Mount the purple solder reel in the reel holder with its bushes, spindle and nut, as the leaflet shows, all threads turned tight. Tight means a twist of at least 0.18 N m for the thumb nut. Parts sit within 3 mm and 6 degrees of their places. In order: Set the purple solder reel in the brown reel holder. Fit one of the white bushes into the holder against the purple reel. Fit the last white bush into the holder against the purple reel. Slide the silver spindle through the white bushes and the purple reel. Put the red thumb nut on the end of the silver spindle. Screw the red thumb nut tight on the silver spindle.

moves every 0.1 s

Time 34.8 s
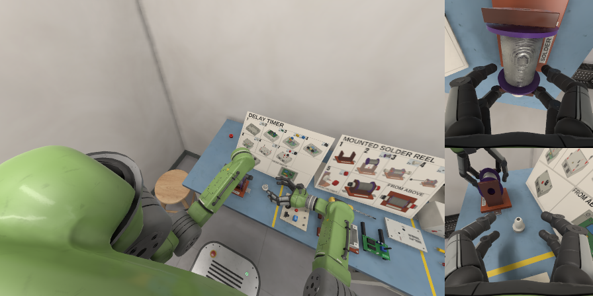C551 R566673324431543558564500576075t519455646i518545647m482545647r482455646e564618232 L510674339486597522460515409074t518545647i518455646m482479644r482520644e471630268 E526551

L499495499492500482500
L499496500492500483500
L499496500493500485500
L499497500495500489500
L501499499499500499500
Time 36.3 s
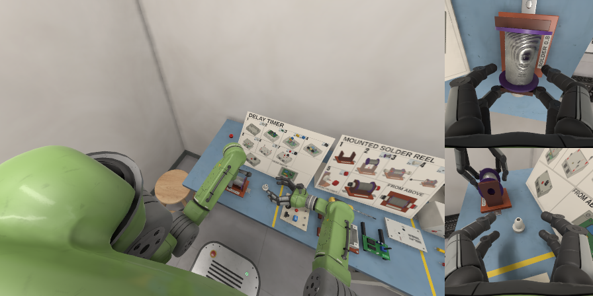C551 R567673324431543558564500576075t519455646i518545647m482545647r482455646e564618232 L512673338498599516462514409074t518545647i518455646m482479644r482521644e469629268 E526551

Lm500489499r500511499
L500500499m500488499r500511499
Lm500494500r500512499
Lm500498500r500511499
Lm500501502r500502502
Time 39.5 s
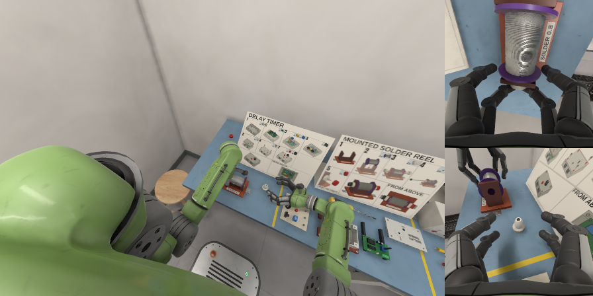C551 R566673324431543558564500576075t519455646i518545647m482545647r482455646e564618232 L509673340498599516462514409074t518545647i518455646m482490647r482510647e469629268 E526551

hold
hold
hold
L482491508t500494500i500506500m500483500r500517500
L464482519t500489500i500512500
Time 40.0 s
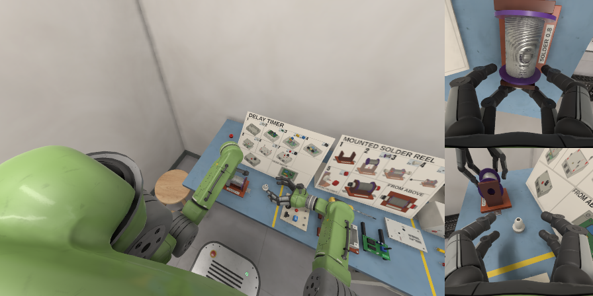C551 R566673324431543558564500576075t519455646i518545647m482545647r482455646e564618232 L507672341498599516462514409072t518544647i518456646m482487647r482513647e468629268 E526551

Re500499500 L455474528499500499500t500488500i500512500e500496516
L456470534498499499500t500488500i500512500
L457466538497499499500t500497499i500505499m500504498r500496498
L458464539497499499500t500487496i500520495m500521493r500479493
L459464538497499500500t500497500i500503500m500498500r500502500
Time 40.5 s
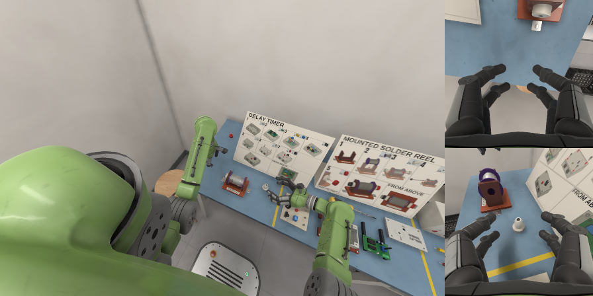C551 R567672324431543558564500576075t519455646i518545647m482545647r482455646e564618232 L487657357501599512463512408044t518530646i518471646m482477646r482523646e468622281 E526551

Re500501500 L460464536498499500500t500491499i500510499m500506499r500494499e494464537
L464467532498500499500t500503502i500494502m500488503r500512503
L470472527499500499500m500492502r500508502
L477480521
L483484515500499500500i500497501
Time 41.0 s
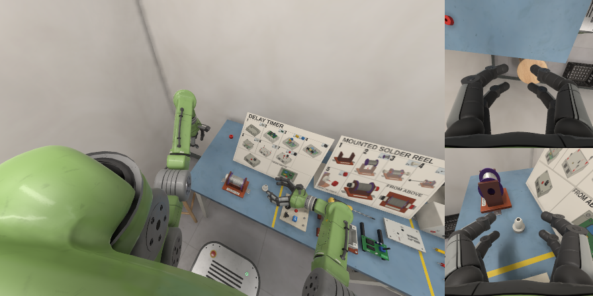C551 R567674324431543558564500576075t519455646i518545647m482545647r482455646e564620231 L468642375503600508464508407036t518526646i518474646m482474647r482526646e464608298 E526551

L491491507
hold
hold
hold
hold
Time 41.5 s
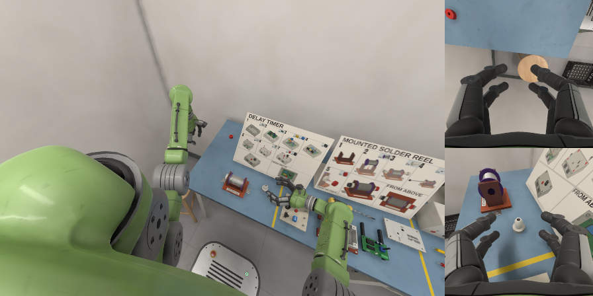C551 R566674324431543558564500576075t519455646i518545647m482545647r482455646e564620231 L465640377503600508465508407038t518527647i518473647m482473647r482527647e463606300 E526551

hold
L501499499
hold
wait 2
R492507504
R485515510
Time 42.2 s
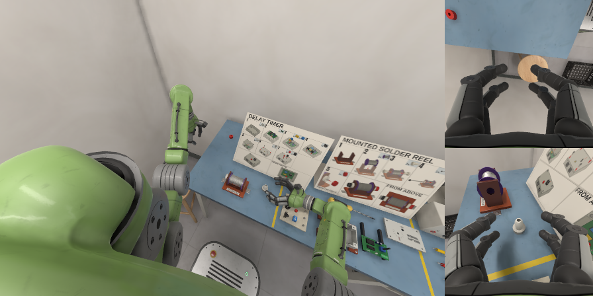C551 R564676325431543558564500577075t519455646i518545647m482545647r482455646e564620232 L465640377503600508465508407038t518527647i518473647m482473647r482527647e464606300 E526551

R484517512 L500500499
R487513511
R490510508
R492508505
R496504502
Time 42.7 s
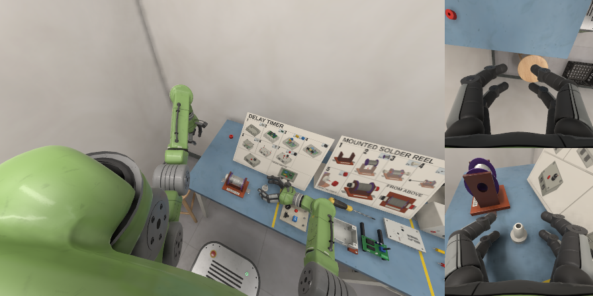C551 R558683330431543558564500577075t519455646i518545647m482545647r482455646e564623235 L465640377503600508465508407038t518527647i518473647m482473647r482527647e464606300 E526551

hold
hold
Rm500491500r500509500
Rm500485501r500514501
Rm500480498r500520498
Rm500481497r500519497
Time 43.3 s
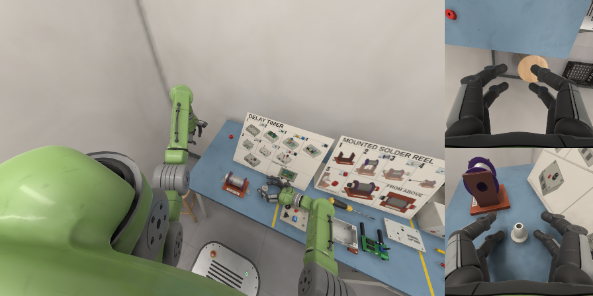C551 R558683330431543558564500576075t519455646i518545647m482532647r482468647e564623235 L465640377503600508465508407038t518527647i518473647m482473647r482527647e464606300 E526551

Rm500481495r500519495
Rm500482494r500518494
Rm500482493r500518493
Rr500518493
hold
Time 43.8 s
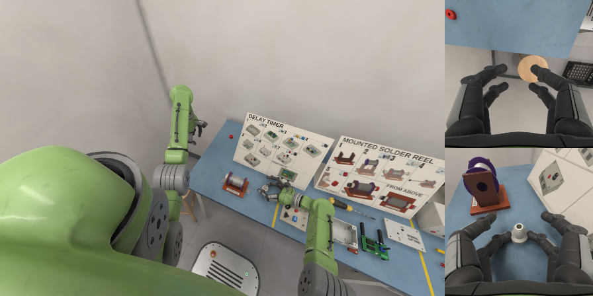C551 R558683330431543558564500576075t519455646i518545647m482521644r482480643e564623235 L465640377503600508465508407038t518527647i518473647m482473647r482527647e464606300 E526551

Rr500517493
Rm500482493
hold
R500497499
R500489499
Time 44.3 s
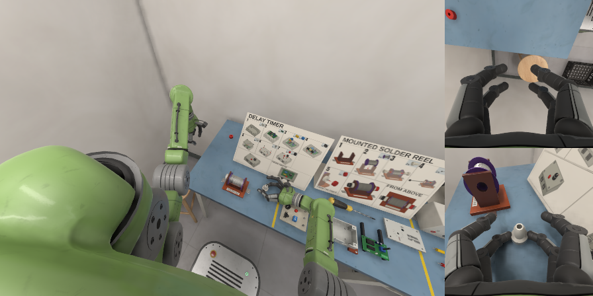C551 R558682330431543558564500576075t519455646i518545647m482521644r482480643e564623235 L465640377503600508465508407038t518527647i518473647m482473647r482527647e464606300 E526551

R499480498500500499500
R496476496496499494500
R493477492492497488500
R491481490488496482500e488490488
R489486489486496479500e488496490
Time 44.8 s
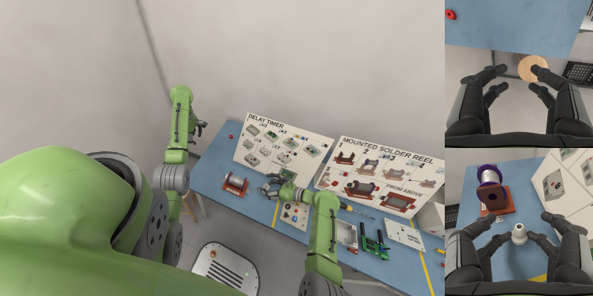C551 R556672328438559551562498579075t519455646i518545647m482521644r482480643e559617229 L465640377503600508465508407038t518527647i518473647m482473647r482527647e464606300 E526551

R489489490485497477500e490497494
R488491491485496477500e493497500
R487492492485496477500e495499508 Le500495499
R487493495485496477500e496502515 Le500494499
R486494498485496477500
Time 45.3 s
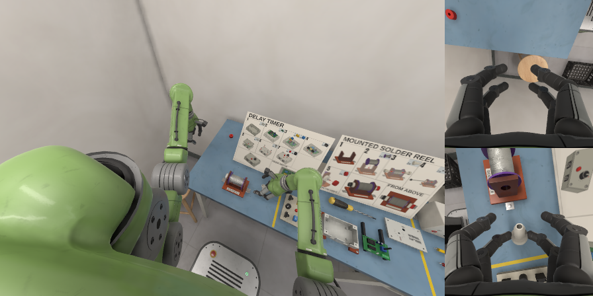C551 R551668323468591527555494583075t519455646i518545647m482521644r482480643e555616230 L465639377503600508465508407038t518527647i518473647m482473647r482527647e464603300 E526551

R484495500485496477500
R483495502485497477500
R483497503485497477500
R482498505485496477500
R482499506485496478500
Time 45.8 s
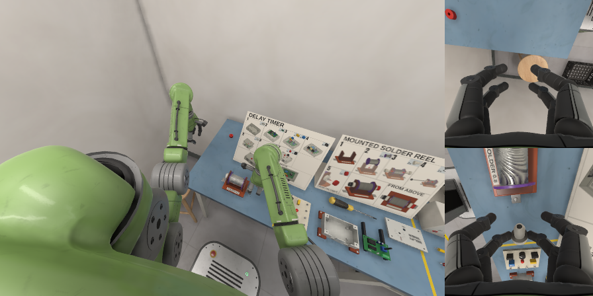C551 R543666324509600500547496588075t519455646i518545647m482521644r482480643e549608247 L465638377503600508465508407038t518527647i518473647m482473647r482527647e464603300 E526551

R483499506487497480500
R486499505489497482500
R489499504492498486500
R492499503494499490500
R496499500497499495500
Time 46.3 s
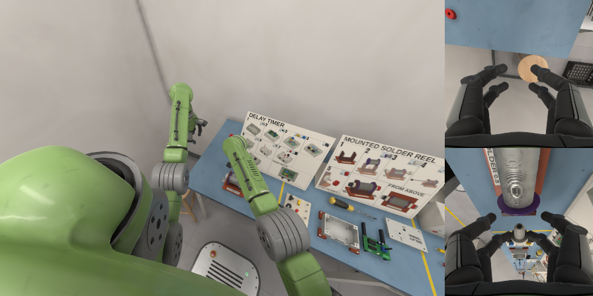C551 R538666326537591483543499590075t519455646i518545647m482521644r482480643e538601264 L466638376503600508465508407038t518527647i518473647m482473647r482527647e464603299 E526551

hold
hold
hold
hold
hold
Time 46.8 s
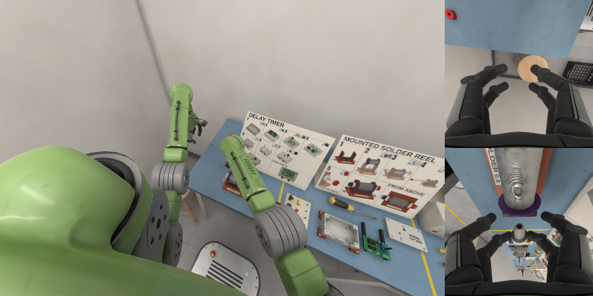C551 R537666326539590482542500591075t519455646i518545647m482521644r482480643e537601265 L466638376503600508465508407038t518527647i518473647m482473647r482527647e464603299 E526551

hold
R501500499
hold
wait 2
R500508499e500508501 Le500499501
R501516499
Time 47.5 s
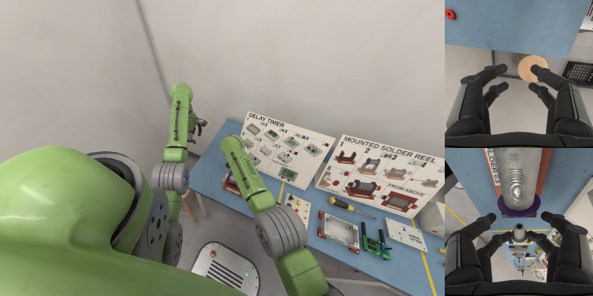C551 R537667326539590482542500591075t519455646i518545647m482521644r482480643e537602265 L466638377503600508465508407038t518527647i518473647m482473647r482527647e464603299 E526551

R501517499
R500513500
R497510500
R495505500
R494501501
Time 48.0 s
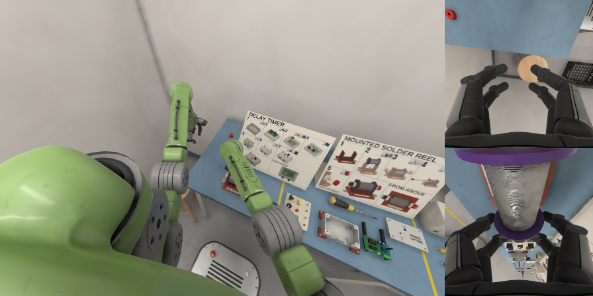C551 R536673327539590482542500591075t519455646i518545647m482521644r482480643e536605266 L466638376503600508465508407038t518527647i518473647m482473647r482527647e464602299 E526551

R493500502501499501500
R493500503
R493499503501500502500
R494498501503500507500
R496496500506500513500
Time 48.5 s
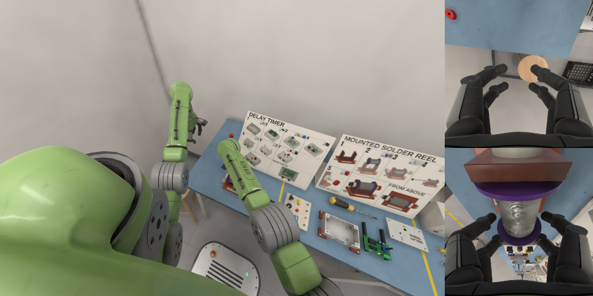C551 R532673328537591483542500591075t519455646i518545647m482521644r482480643e536604266 L466638376503600508465508407038t518527647i518473647m482473647r482527647e464602299 E526551

R499496499508500517500
R501495499509500518500
R501495499509500518500
R501496499508500517500
R501497499507500515500
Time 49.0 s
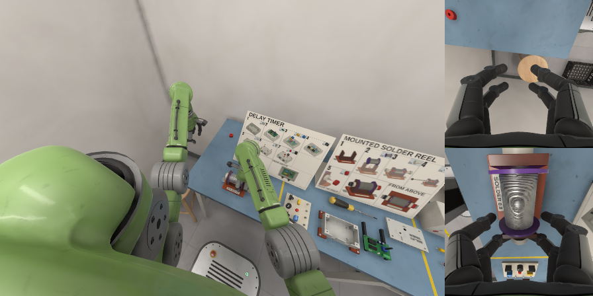C551 R531672329505600499542499591075t519455646i518545647m482521644r482480643e544609255 L465638377503600508465508407038t518527647i518473647m482473647r482527647e464602299 E526551

R501497499505500511500
R499499499500500501500
R497500500496500492500
R496501501495500490500
R496500501497500493500
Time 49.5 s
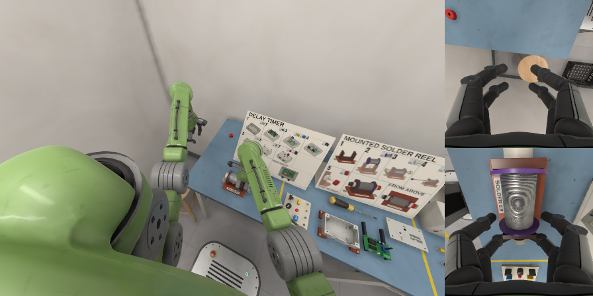C551 R530672330503600499542500591075t519455646i518545647m482521644r482480643e544609255 L465638377503600508465508407038t518527647i518473647m482473647r482527647e464602300 E526551

R496499501
R496499500500500499500
hold
hold
hold
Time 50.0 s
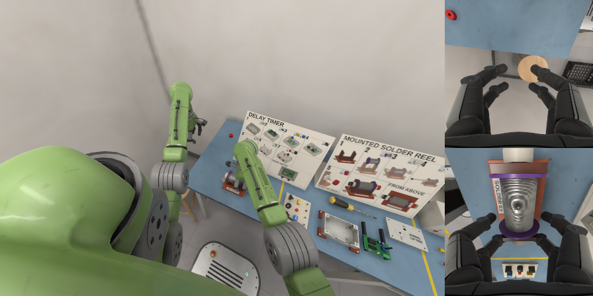C551 R529672330508600497542500591075t519455646i518545647m482521644r482480643e543608257 L465638377503600508465508407038t518527647i518473647m482473647r482527647e463602300 E526551

Rm500504499r500495499
Rm500512499r500489499
hold
Rm500513499r500488499
Rm500514500r500486500
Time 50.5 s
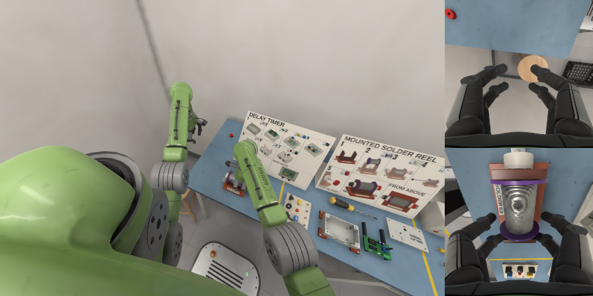C551 R529672330507600497542500591075t519455646i518545647m482531643r482471642e543608257 L465638377503600508465508407038t518527647i518473647m482473647r482527647e464602299 E526551

Rm500508501r500493501
Rm500499502r500500503
Rm500494502r500504503
Rm500494502r500504503
Rm500496502r500503502
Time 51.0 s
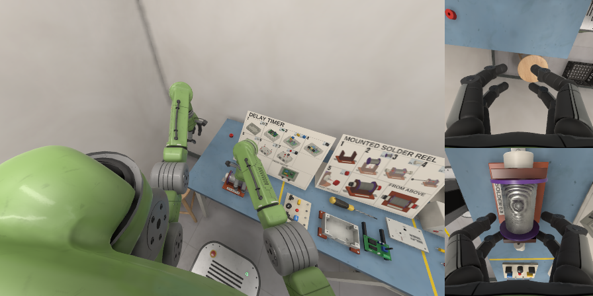C551 R529672330507600497542500591075t519455646i518545647m482535645r482465645e543608257 L466638376503600508465508407038t518527647i518473647m482473647r482527647e464602299 E526551

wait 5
R501499499
hold
hold
R500499498
hold
R503499497
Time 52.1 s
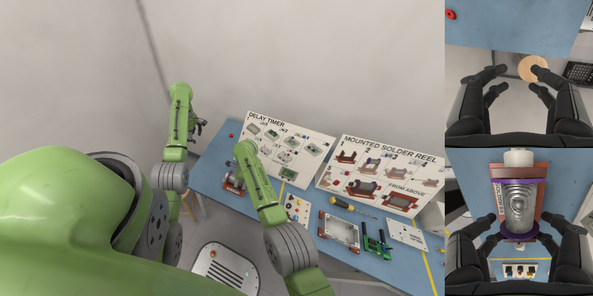C551 R529672330507600497542500591075t519455646i518545647m482533647r482467646e543608257 L466638376503600508465508407038t518527647i518473647m482473647r482527647e464602299 E526551

R509499495
R513499493
R513499492
R510498494
hold
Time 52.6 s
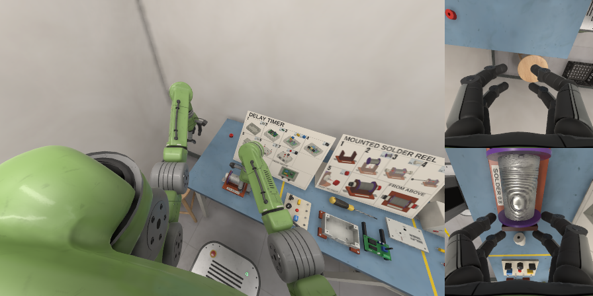C551 R534671328507600497542499591075t519455646i518545647m482533647r482467646e545609253 L466638377503600508465508407038t518527647i518473647m482473647r482527647e464602299 E526551

hold
R501500499
hold
Rm500488501r500511501
Rm500490502r500509502
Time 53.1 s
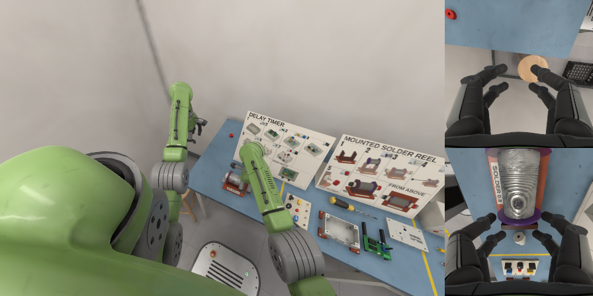C551 R534671327507600497542500591075t519455646i518545647m482531647r482469647e545609253 L466638376503600508465508407038t518527647i518473647m482473647r482527647e464602299 E526551

Rm500490501r500510501
R500499499m500488500r500512500
Rm500487498r500513499
Rm500489499r500512499
Rr500507499
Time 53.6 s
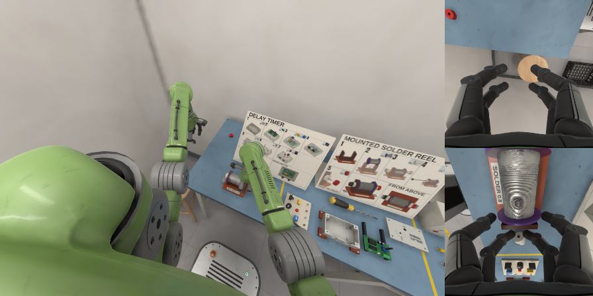C551 R534671327507600497542500591075t519455646i518545647m482513647r482487647e545609253 L466638377503600508465508407038t518527647i518473647m482473647r482527647e464602299 E526551

hold
hold
hold
R496499501
R492499503
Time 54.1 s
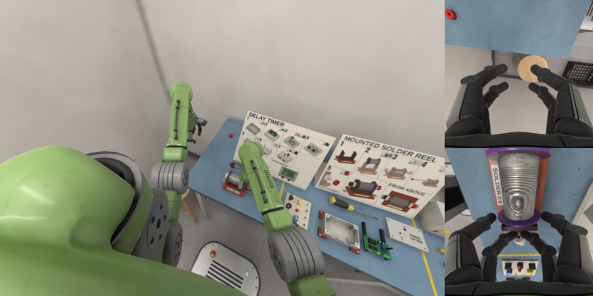C551 R533671328507600497542500591075t519455646i518545647m482510647r482490647e545608254 L465638377503600508465508407038t518527647i518473647m482473647r482527647e464602299 E526551

R491499503
R493500502
R496500500
hold
hold
R501499499
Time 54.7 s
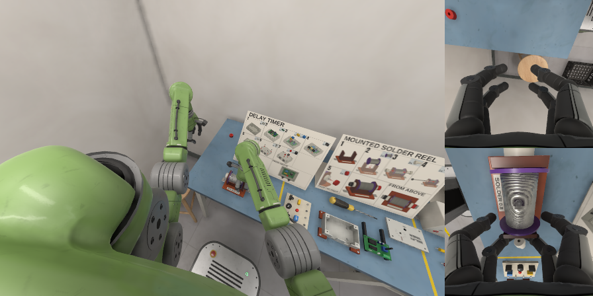C551 R531671329507600497542500591075t519455646i518545647m482510647r482490647e544608255 L466638376503600508465508407038t518527647i518473647m482473647r482527647e464602299 E526551

R504497498t500510500i500490499m500517500r500483500
R519490491500497500500t500504501i500496500m500531500r500469500
R533480484499491500500t500498500i500502500m500532499r500468500e513501483
R530473484499481501500e511502486
R518470491498473502500m500510499r500490499
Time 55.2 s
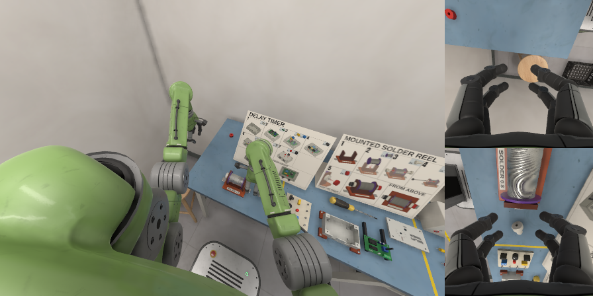C551 R540665325507600497533500594070t519457647i518543647m482539647r482461647e548608250 L466637376503600507465508407038t518527647i518473647m482473647r482527647e464602299 E526551

R509470496497468501500t500499500i500501500
R505472498497467501500
R504475499498468501500
R505478498498468501500
R506482497498468501500
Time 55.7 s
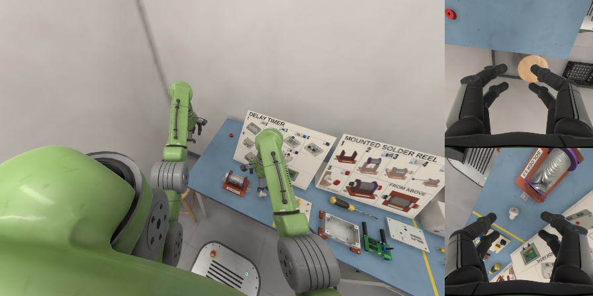C551 R544650324506600498470504595074t519455646i518545647m482545647r482455647e549603250 L466637377503600508465508407038t518527647i518473647m482473647r482527647e464602299 E526551

R506486497498468502500
R505490497498468502500
R505493498499467501500
R505497498499467501500
R504499497498468501500
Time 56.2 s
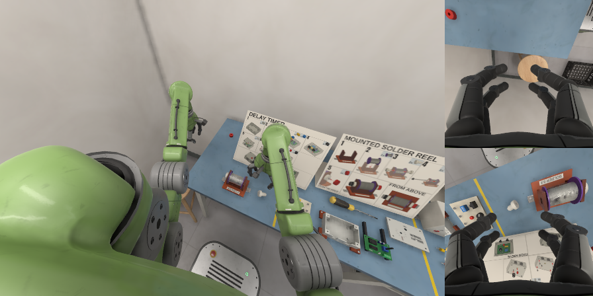C551 R546645323504600499421504561074t519455646i518545647m482545647r482455647e550604250 L465637377503600508465508407038t518527647i518473647m482473647r482527647e464602299 E526551

R505500497499468501500
R505499497499468501500
R505500496499468501500
R505500497499468501500
R505501497499468501500
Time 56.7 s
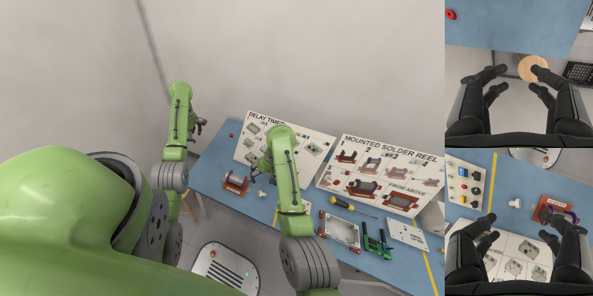C551 R549645322503600498400503507074t519455646i518545647m482545647r482455647e551607250 L465637377503600508465508407038t518527647i518473647m482473647r482527647e464602300 E526551

R505501497500468501500
R505504497500468501500
R505507496500467501500e502505498
R505511496499467501500e502503495
R505514496500468501500e502505495
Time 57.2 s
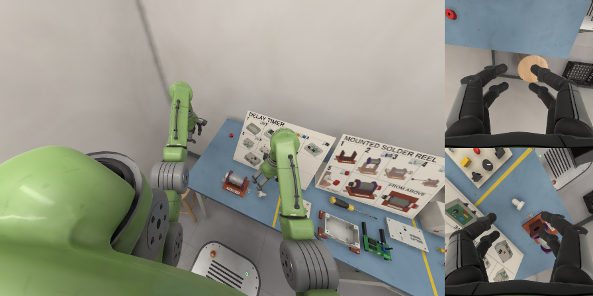C551 R551648321502600499411501454074t519455646i518545647m482545647r482455647e552611248 L465637377503600508465508407038t518527647i518473647m482473647r482527647e464602299 E526551

R504518497500468501500e502510495 Le500500501
R504520497500468501500e501509494
R504523497500467500500
R505525497501468500500
R504524497501470501500
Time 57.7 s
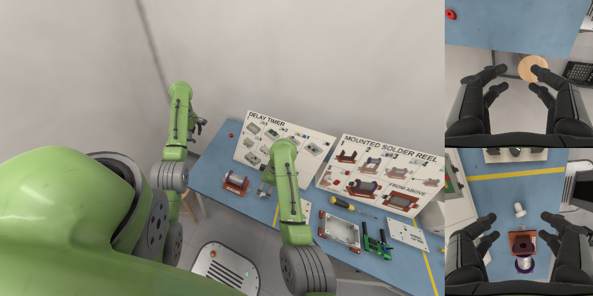C551 R553660320501600499457500410074t519455646i518545647m482545647r482455647e553617246 L465637377503600508465508407038t518527647i518473647m482473647r482527647e464601299 E526551

R504521497500474501500
R503517497500480500500
R502513497501486500500
R501506498501492500500
hold
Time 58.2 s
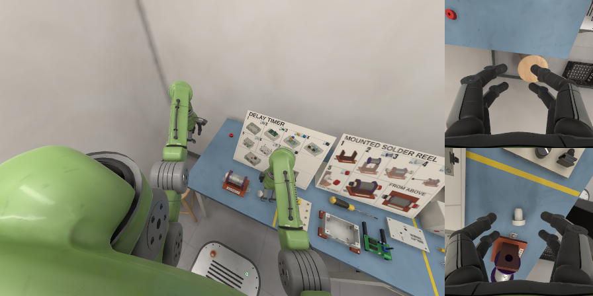C551 R554668320500600500489500401074t519455646i518545647m482545647r482455647e553623244 L465637377503600508465508407038t518527647i518473647m482473647r482527647e464601299 E526551

hold
R500500499
R500502499
R500511499
R500521499
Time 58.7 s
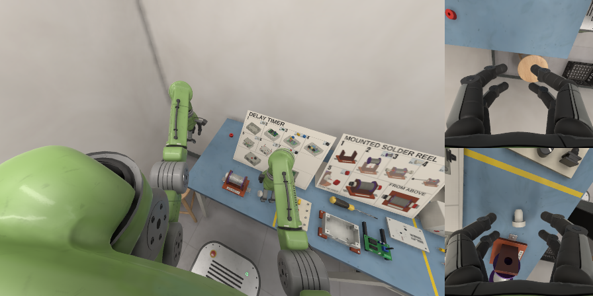C551 R554672320500600500489500401074t519455646i518545647m482545647r482455647e553624244 L465637377503600508465508407038t518527647i518473647m482473647r482527647e464601299 E526551

R500524499
R500520499
R500516499
R500511499
R500506498
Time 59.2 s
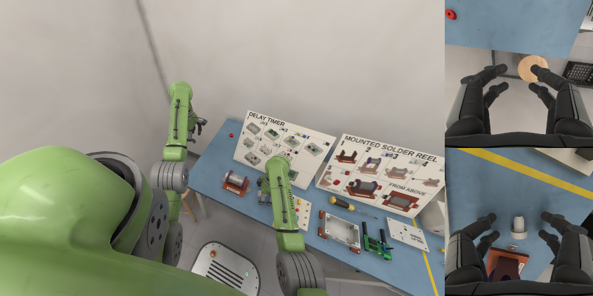C551 R554681320500600500489500401074t519455646i518545647m482545647r482455647e553629243 L465637377503600508465508407038t518527647i518473647m482473647r482527647e464601299 E526551

hold
hold
hold
Rm500484500r500516500
Rm500488502r500512502
Rm500481497r500519497
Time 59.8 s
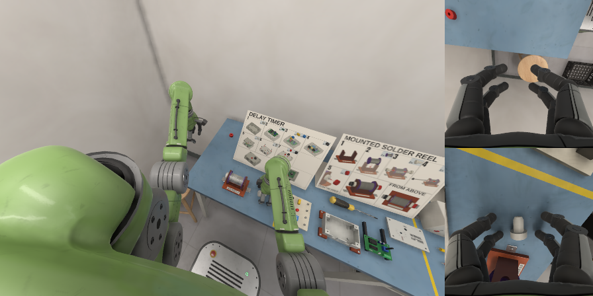C551 R554681320500600500489500401074t519455646i518545647m482535647r482465647e553629243 L465637377503600508465508407038t518527647i518473647m482473647r482527647e464601299 E526551

Rm500481496r500519496
Rm500481495r500519495
Rm500482494r500518494
Rm500482493r500518493
hold
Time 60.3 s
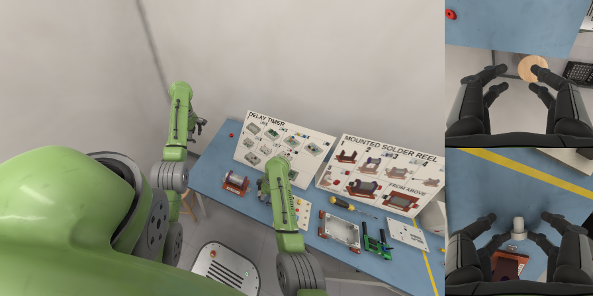C551 R554681320500600500489500401074t519455646i518545647m482520644r482480644e553629243 L465637377503600508465508407038t518527647i518473647m482473647r482527647e464601299 E526551

hold
R501489499
R500479499500502501500
R499474500500509501500
R498474500500516501500
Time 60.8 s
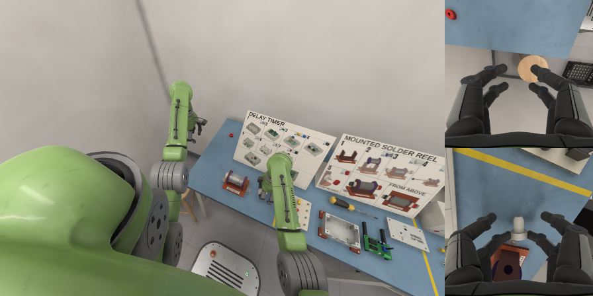C551 R554674320500600500484500401074t519455646i518545647m482520644r482480644e553626244 L465637377503600508465508407038t518527647i518473647m482473647r482527647e464601299 E526551

R497478500500522502500
R497483500500526502500
R497486500500527502500
R497486501500528503500
R496487501500528503500
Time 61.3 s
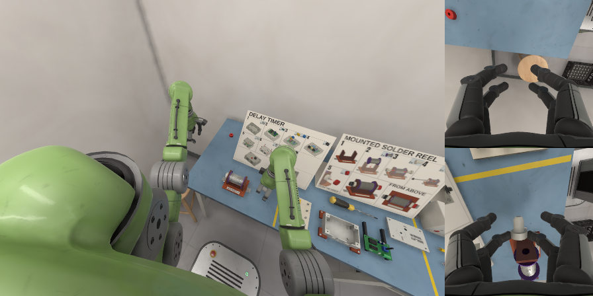C551 R552666320497600501446499416074t519455646i518545647m482520644r482480644e553619244 L465637377503600508465508407038t518527647i518473647m482473647r482527647e464601299 E526551

R496488500499528503500
R497490500499527502500
R497490501499527502500
R496492501499528503500
R496493500499528503500
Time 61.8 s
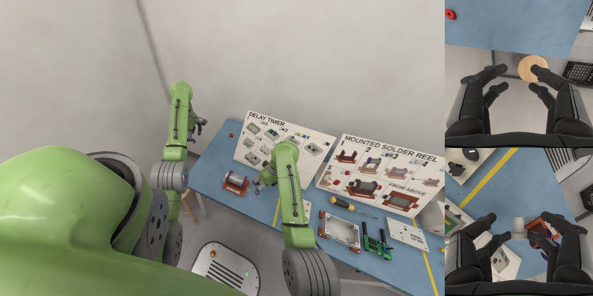C551 R550660322493600503409495458074t519455646i518545647m482520644r482480644e553614244 L465637377503600508465508407038t518527647i518473647m482473647r482527647e464601299 E526551

R497495500499527503500
R497495500499527503500
R497496500498528503500
R496496500498528503500
R496496501498527503500
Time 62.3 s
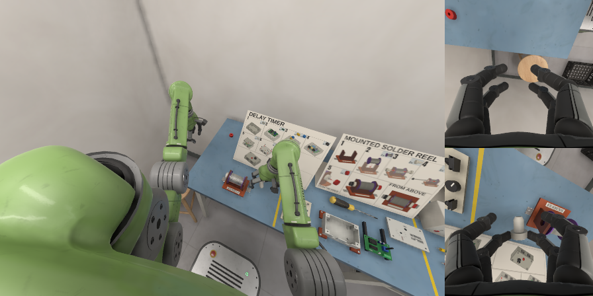C551 R548657322490599504401489508074t519455646i518545647m482520644r482480644e553610244 L465637377503600508465508407038t518527647i518473647m482473647r482527647e464601299 E526551

R496496501498527504500
R496496500498527504500
R497496500498527504500
R497496500497528503500
R497497500497528503500
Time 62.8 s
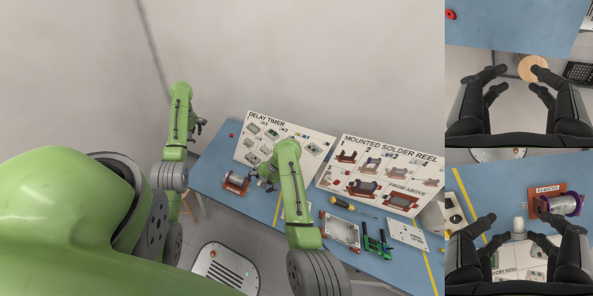C551 R545656323486599506418485556074t519455646i518545647m482520644r482480644e553606243 L465637377503600508465508407038t518527647i518473647m482473647r482527647e464601299 E526551

R496497500497527504500
R496498500497527504500
R496499500497527504500
R496501500496527504500
R496502500496527505500
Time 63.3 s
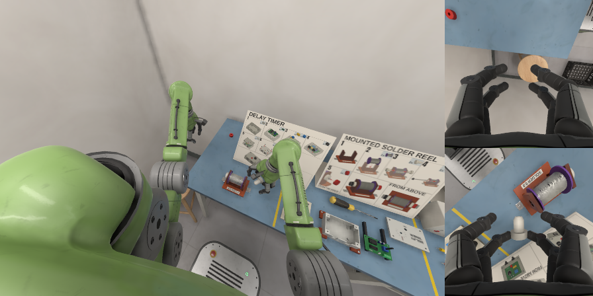C551 R543655324483598507457486589074t519455646i518545647m482520644r482480644e553606243 L465637377503600508465508407038t518527647i518473647m482473647r482527647e464601299 E526551

R496503501496527505500
R497504500496527504500
R497504500496527504500
R496505500496527504500
R496506500495527504500
